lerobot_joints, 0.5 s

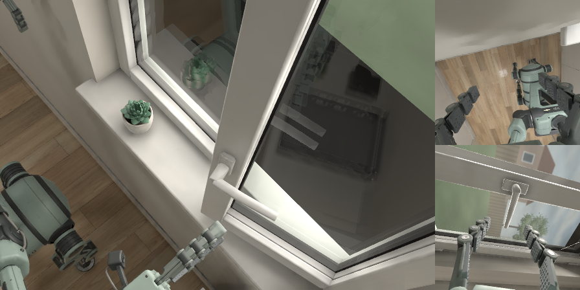R joints 15 124 36 49 -55 62 -109, 408 -626 426, 100 -4 8, -8 0 100, 71. L joints 164 18 -144 60 -27 115 -159, 467 215 145, 0 0 -100, 0 -100 0, 116. Torso joints 281. Camera 260 -694 1140, 34 23 -91, 72 -68 9
{"right_j1.pos": 15.1, "right_j2.pos": 124.1, "right_j3.pos": 36.1, "right_j4.pos": 48.7, "right_j5.pos": -54.7, "right_j6.pos": 61.9, "right_j7.pos": -108.6, "right_grip.pos": 62, "left_j1.pos": 164.5, "left_j2.pos": 18.5, "left_j3.pos": -143.8, "left_j4.pos": 60.0, "left_j5.pos": -26.6, "left_j6.pos": 115.1, "left_j7.pos": -158.8, "left_grip.pos": 100, "t1.pos": 281.5}

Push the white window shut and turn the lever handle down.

{"right_j1.pos": 15.0, "right_j2.pos": 124.2, "right_j3.pos": 35.5, "right_j4.pos": 48.8, "right_j5.pos": -55.9, "right_j6.pos": 58.6, "right_j7.pos": -106.4, "right_grip.pos": 62, "left_j1.pos": 164.4, "left_j2.pos": 18.5, "left_j3.pos": -143.8, "left_j4.pos": 60.0, "left_j5.pos": -26.6, "left_j6.pos": 115.2, "left_j7.pos": -158.8, "left_grip.pos": 100, "t1.pos": 281.5}
